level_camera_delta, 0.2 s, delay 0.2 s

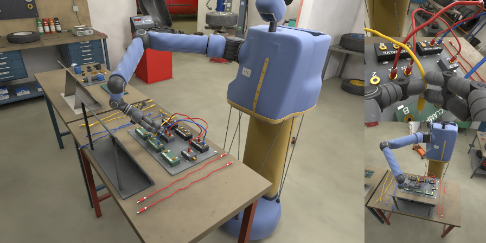R -118 724 1136, 83 55 -12, 8 -32 -95, 0, tips 0 -11 160, 15 8 161, -15 10 160. Base. Camera 830, 1 51 86, 100 -1 0

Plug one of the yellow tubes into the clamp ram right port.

R488510511500500500501t500504497i500496498m500497499 B500500500
